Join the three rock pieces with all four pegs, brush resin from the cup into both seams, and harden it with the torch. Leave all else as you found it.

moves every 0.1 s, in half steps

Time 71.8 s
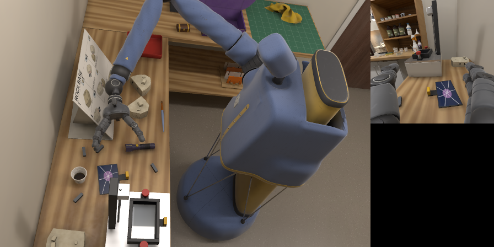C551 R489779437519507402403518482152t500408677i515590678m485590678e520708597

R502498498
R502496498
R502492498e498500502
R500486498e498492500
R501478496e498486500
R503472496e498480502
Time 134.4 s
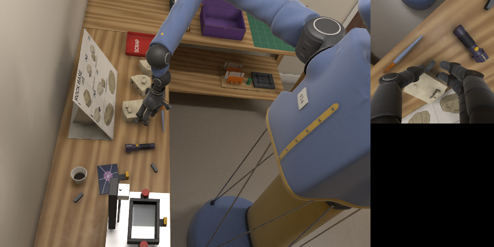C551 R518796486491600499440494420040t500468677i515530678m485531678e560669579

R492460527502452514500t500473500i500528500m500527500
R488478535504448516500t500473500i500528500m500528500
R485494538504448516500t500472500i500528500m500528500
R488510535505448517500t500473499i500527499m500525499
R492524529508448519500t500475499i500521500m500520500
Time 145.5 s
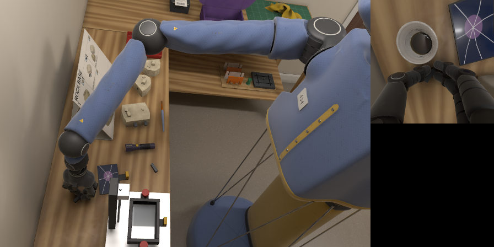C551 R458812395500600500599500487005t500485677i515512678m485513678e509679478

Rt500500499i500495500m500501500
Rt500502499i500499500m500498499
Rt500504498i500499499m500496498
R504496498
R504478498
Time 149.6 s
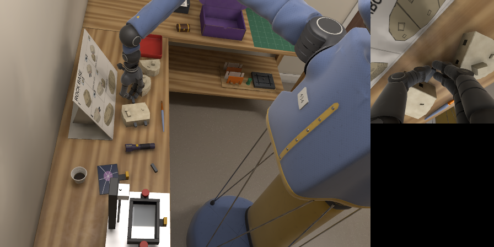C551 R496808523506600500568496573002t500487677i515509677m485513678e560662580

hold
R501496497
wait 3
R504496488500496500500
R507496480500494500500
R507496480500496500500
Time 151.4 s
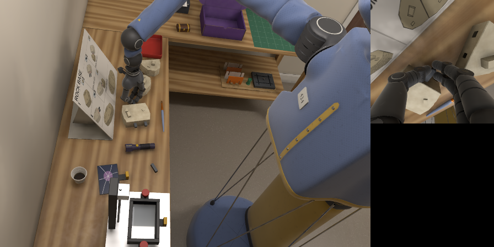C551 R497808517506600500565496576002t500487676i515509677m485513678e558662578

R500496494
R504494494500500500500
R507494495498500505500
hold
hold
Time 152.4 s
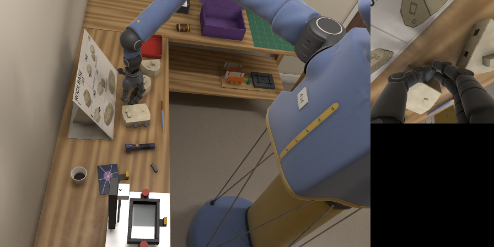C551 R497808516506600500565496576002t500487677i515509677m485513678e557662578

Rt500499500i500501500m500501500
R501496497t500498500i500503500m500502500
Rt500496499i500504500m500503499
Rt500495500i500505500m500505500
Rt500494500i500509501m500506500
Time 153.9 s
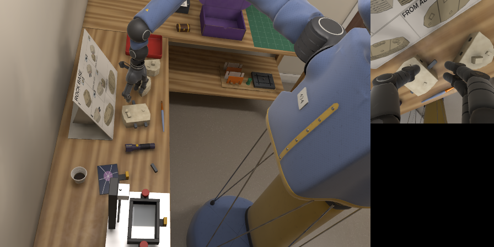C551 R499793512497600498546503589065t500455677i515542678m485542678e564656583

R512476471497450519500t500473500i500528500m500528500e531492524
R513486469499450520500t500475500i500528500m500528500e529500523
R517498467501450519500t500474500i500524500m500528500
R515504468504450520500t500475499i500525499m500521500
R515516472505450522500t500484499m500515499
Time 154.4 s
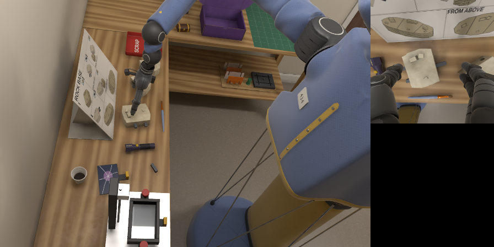C551 R502792504481598494499505600147t500414677i515584678m485583679e570655588

R512526478506450521500t500492499m500508499
R510530481506454521500t500497500
R510534483506458519500
R509542490503470514500e514522507
R506548493501484508500e503522503
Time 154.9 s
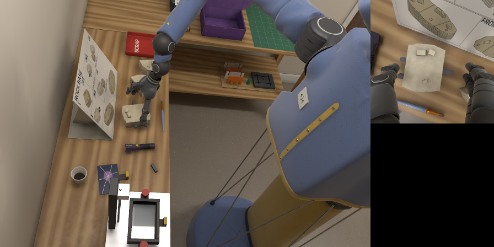C551 R503803500469594490463497593152t500409677i515589678m485589678e574661590

R500540496500494504500e500522500
R504530498t500504500i500495500m500496500e500516500
R504516498t500512500i500487500m500488500e499510498
Rt500512500i500487500m500488500e501502502
R502496499t500510500i500488500m500489500
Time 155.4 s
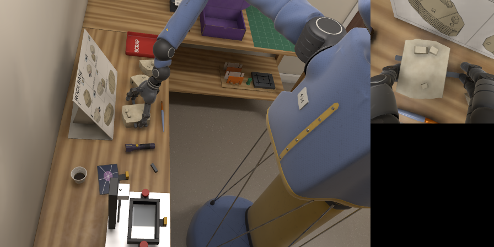C551 R503809500468594490462497592135t500420677i515576678m485578678e572664589

Rt500504500i500489500m500489500
Rt500502502i500496501m500495501
Rt500514505i500490503m500488503
Rt500529505i500482503m500480504
Rt500532503i500478502m500476503
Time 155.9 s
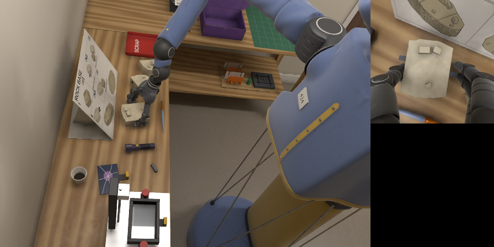C551 R503808500468594489462497592110t500432681i515559681m485570680e573664589

Rt500529500i500479499m500471500
Rt500527497i500484498m500466499
Rt500528496i500484497m500465498
Rt500530496i500484497m500464498
Rt500524498i500489498m500472499
Rt500517500i500495499m500478500
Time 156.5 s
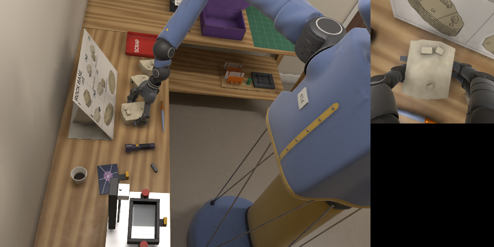C551 R503809500468594490462497592106t500434677i515554679m485571678e572664589

Rt500510501i500500499m500483501
Rt500503501i500504500m500487501
Rt500500501i500505500m500489501
Rt500499500i500506500m500491501
Rt500501499i500510499m500496500
Rt500503499m500495500
Rt500504499
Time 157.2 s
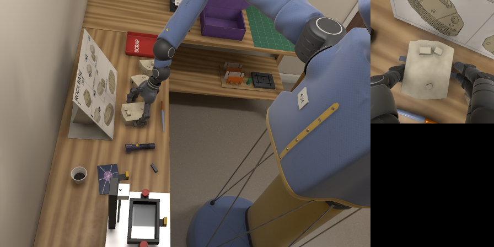C551 R503809500467594490462497592115t500429676i515564678m485570678e572664589

Rt500496500i500510500m500503500
Rt500490500i500512500m500508500
Rt500489500m500509500
Rt500494500m500506500
Rt500499500m500502500
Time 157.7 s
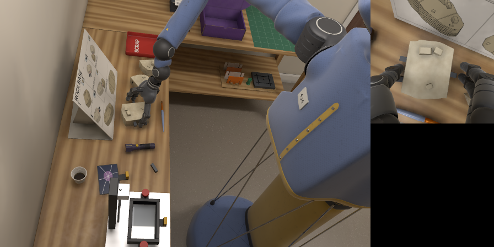C551 R503809500467594489462497592135t500419676i515577678m485578678e573664589

hold
Rt500501500
hold
R501484497
R503462497
R509446479501508502500t500509500i500492500m500491500
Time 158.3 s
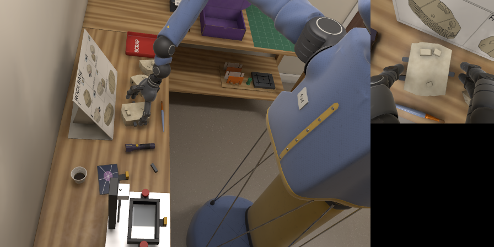C551 R503804500467594490463497593134t500421676i515577678m485578678e574663590

R517440447503522501500t500513500i500488500m500488500
R525446423502532499500i500489500m500488500
R527452411502536499500t500507500i500488500m500488500
R531462405500536500500t500504500i500488500m500488500
R533474400494538500500t500504500i500488500m500488500
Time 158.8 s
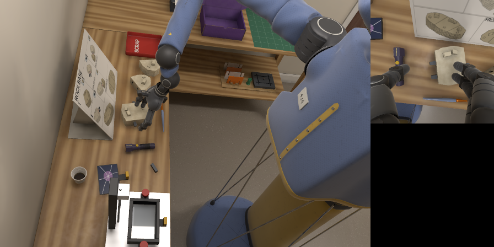C551 R510792479465594500492498600101t500435676i515558678m485559678e557660578

R536486397488540496500t500507500i500488500m500488500
R536494397487540488500t500509500i500488500m500488500
R535496395490538480500t500509500i500488500m500488500e410502401
R534498393492538475500t500509500i500488500m500488500e414500390
R532496394492540471500t500509500i500488500m500488500e428500398
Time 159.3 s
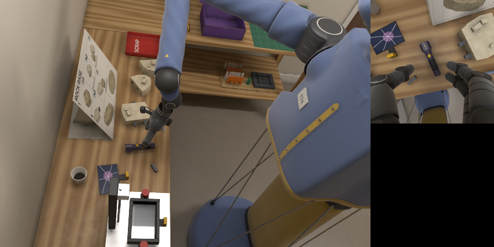C551 R519791452480598501530505595072t500447676i515541678m485541678e533662551

R531498397492540469500t500512500i500488500m500488500e445508412
R529506408493536473500t500512500i500488500m500488500
R523530434497526477500t500512500i500488500m500488500
R513544462498516486500t500512500i500489500m500488500
R507542484t500511500i500494500m500495500
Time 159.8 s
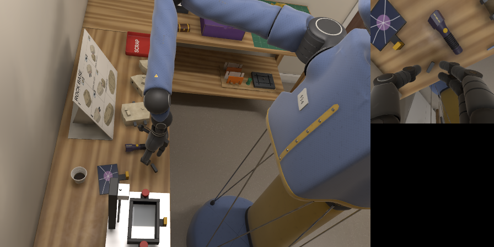C551 R525798434500600500553500585037t500464676i515524678m485524678e522668532

R502528495t500511500i500495500m500495500
R504512498500500500500t500511500i500498500
Rt500504499i500494499m500495499
R501498497t500501500i500499500m500499500
Rt500503499i500498499m500498499
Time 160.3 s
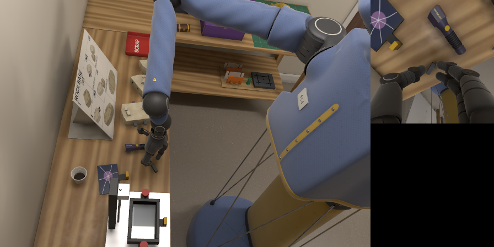C551 R525801434500600500553500585023t500474676i515519678m485520678e522671531

Rt500514496i500491497m500491497
Rt500503500i500502500m500501500
R504510498500498500500t500504499i500497499m500496499
R504528498500496500500t500495503i500506502m500505502
R506540498500496500500
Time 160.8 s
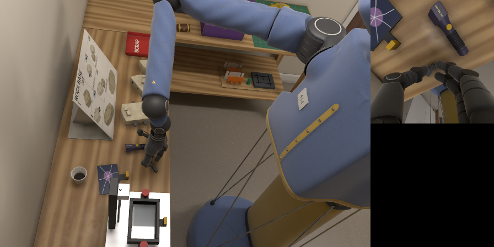C551 R525805434500600500552500586015t500480676i515518677m485517677e522673531

R506542500500496500500i500504501e502524495
R504534498
R502522499m500501500
R502510499
hold
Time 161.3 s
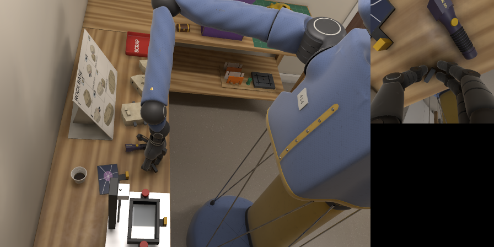C551 R525812434500600500550500586020t500478677i515520678m485520678e522678530

hold
hold
Rt500505500i500496500m500496500
Ri500495500m500495500
Rt500505500
R504498498t500505500i500495500m500495500
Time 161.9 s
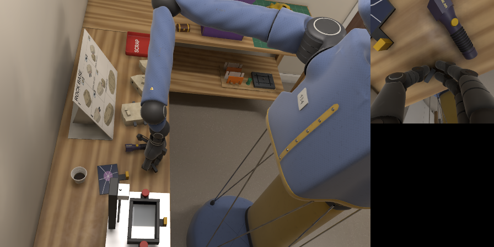C551 R525812434500600500550500586011t500483677i515516678m485516678e522678530

Rt500505500i500495500m500495500
Rt500505500i500495500m500495500
Rt500501500i500495500m500499500
Ri500495500
Rt500503499i500499500m500498499
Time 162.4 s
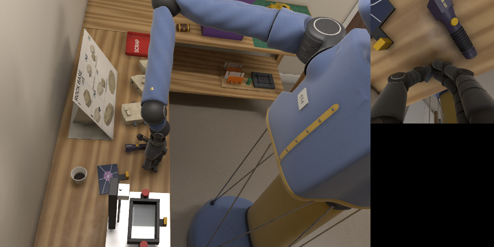C551 R526812434500600500550500586004t500485677i515509678m485514679e522678530

Rt500505498i500499499m500496498
R502494499m500496499
R501476502501500502500
R497454510500502504500
R487444536499504513500t500503499m500495498
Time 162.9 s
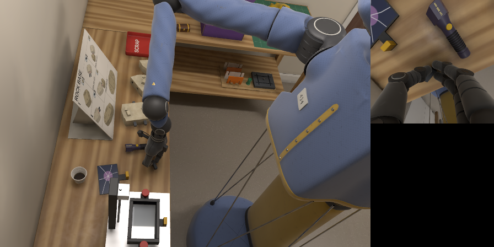C551 R525806436497600499551502586002t500487676i515509677m485514679e522675532

R476442564497504525500
R472442579498506531500
R470442584498506531500e560462599
R467448583499506529500e565468596
R465454583499508524500e574476595
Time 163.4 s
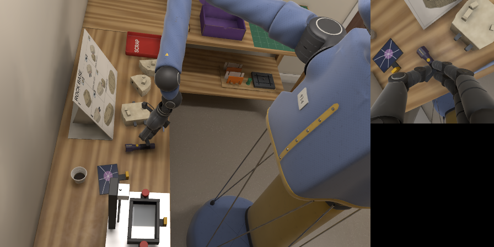C551 R515792458471596498553518583002t500487676i515509677m485514679e536665556

R463470589502508516500e573484589
R460484592503508507500e572486581
R459492595504506498500e568486567
R457494595503506492500e562484557
R457498595502508484500e553486550
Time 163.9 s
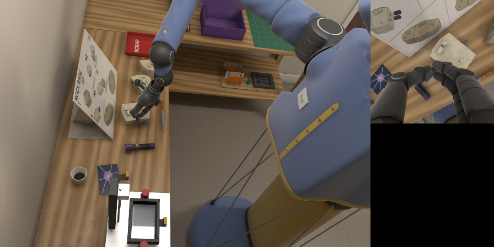C551 R505789481469595501558517580002t500487676i515509677m485514679e554660575

R457496595500508478500e544484540
R457496595499508477500e533484528
R457496595499506477500e524486521
R454494594498506475500
R458500593498506475500
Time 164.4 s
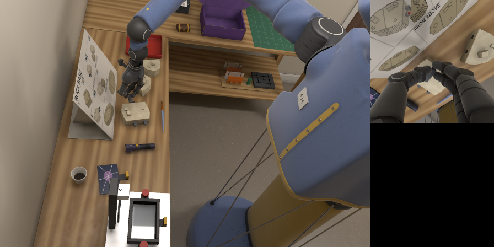C551 R492789510493600501566504575002t500487676i515509677m485514679e562656582

R465526579500506478500
R471552562501506482500
R484568535502504488500
R493568514500500494500
R502554504e482524483
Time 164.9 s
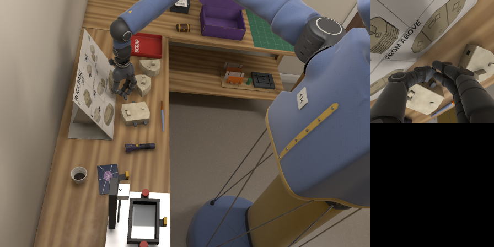C551 R486805522507600499568496573002t500487676i515509677m485514679e556662577

R504534498
R503514497
hold
hold
hold
R505496487
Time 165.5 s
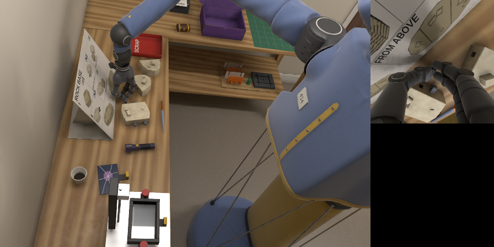C551 R486808522506600500568496573002t500487676i515509677m485514679e555663576

R510496477501498502500
R511496474
R511496478500498500500
R508496484
R505496487
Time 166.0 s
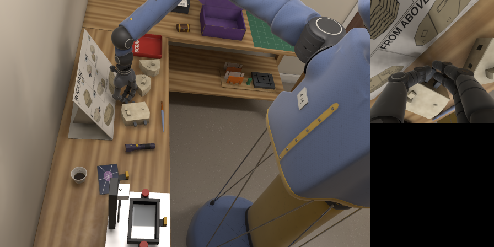C551 R488808517506600500567496574002t500487676i515509677m485514679e554664575

R503496490
R504496494499500503500
R504496494498500505500
R505498496498500505500
R502500495502500499500
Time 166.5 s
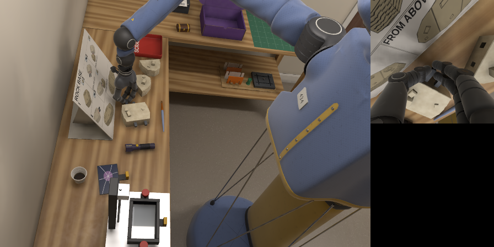C551 R489808516503600499567499575002t500487677i515509677m485514679e555664576

R500500494503500492500
R497498493503500490500
R500496494503500492500
R504494494500500500500
R507494495498500505500
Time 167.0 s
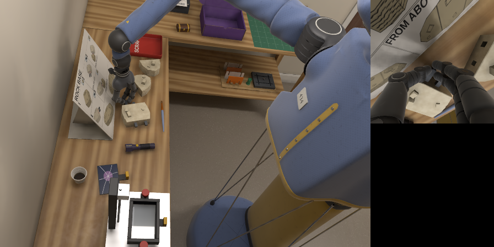C551 R488808514508600501566494574002t500487677i515509677m485514679e552664573

hold
hold
R500496496501500502500
hold
hold
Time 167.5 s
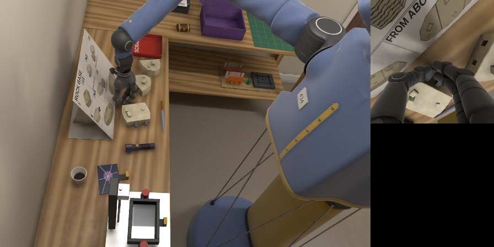C551 R489808514506600500567496574002t500487676i515509677m485514679e553664574

Rt500502500m500496499
Rt500501500m500499500
Rt500499500i500501500m500501500
Rt500498500i500503500m500502500
Rt500496499i500504500m500503499
Rt500495500i500505500m500505500
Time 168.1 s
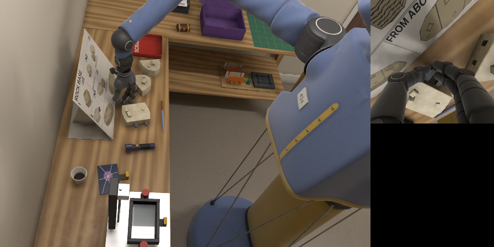C551 R489808514506600500567496574006t500485677i515511677m485516679e553664574

Rt500493500i500509501m500506500
Rm500504500
hold
Ri500503500
R502494499
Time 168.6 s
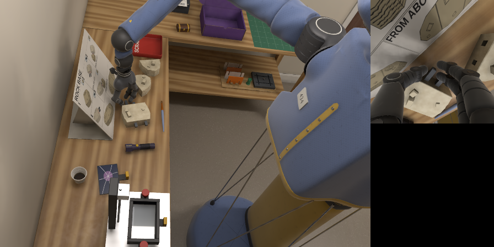C551 R489808514506600500567496574020t500478677i515520678m485521678e553664574

R502476499
R503456497500498500500t500496500i500504500m500503500
R503440492500486504500t500488500i500512500m500512500
R505436487497474510500t500480500i500520500m500520500e518468518
R508446482497462514500t500475500i500525500m500525500
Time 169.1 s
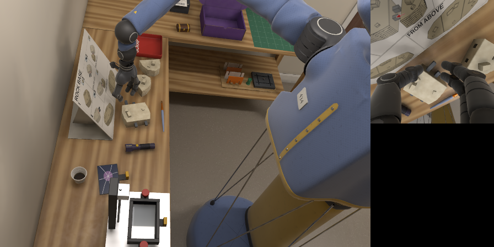C551 R489795512501600499556500583048t500463677i515534678m485535679e556658578

R510462477499454518500t500473500i500528500m500527500
R512476471499452518500t500473500i500528500m500528500
R512486467499450518500t500472499i500528499m500528499
R512496465499450520500t500473499i500528499m500525499
R512504467502450521500t500475499i500521500m500520500
